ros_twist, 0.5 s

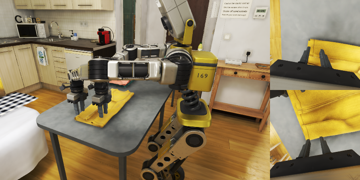R 405 153 63, -1 1 -100, -19 -98 0, 32. L 548 145 54, 0 0 -100, -19 -98 0, 33. Base. Camera 86 857 545, 19 -89 -41, -98 -22 2

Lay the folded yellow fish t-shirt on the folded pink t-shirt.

right_twist: {linear: {x: 0.010, y: 0.029, z: -0.011}, angular: {x: 0.00, y: 0.00, z: 0.00}}
right_gripper: {position: 0.032}
left_twist: {linear: {x: 0.000, y: 0.000, z: 0.000}, angular: {x: 0.00, y: 0.00, z: 0.00}}
left_gripper: {position: 0.033}
cmd_vel: {linear: {x: 0.000, y: 0.000}, angular: {z: 0.000}}
